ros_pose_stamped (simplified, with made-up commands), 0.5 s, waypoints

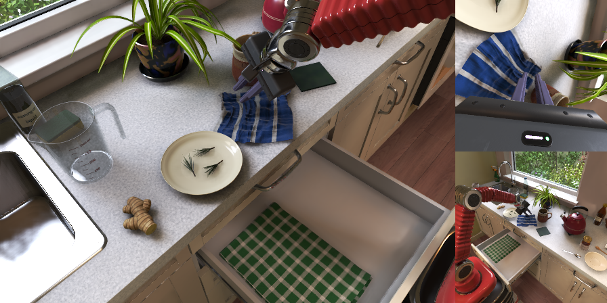R 734 77 348, 58 -5 -81, 79 -21 58, 22. Camera 292 552 882, 48 -44 -76, -73 -68 -7
pose: {position: {x: 0.7345, y: 0.0768, z: 0.3482}, orientation: {x: 0.745, y: 0.592, z: 0.224, w: 0.210}}
gripper: {position: 0.0216}

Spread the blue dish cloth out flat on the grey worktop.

pose: {position: {x: 0.7506, y: 0.0838, z: 0.3461}, orientation: {x: 0.663, y: 0.662, z: 0.236, w: 0.257}}
gripper: {position: 0.0000}
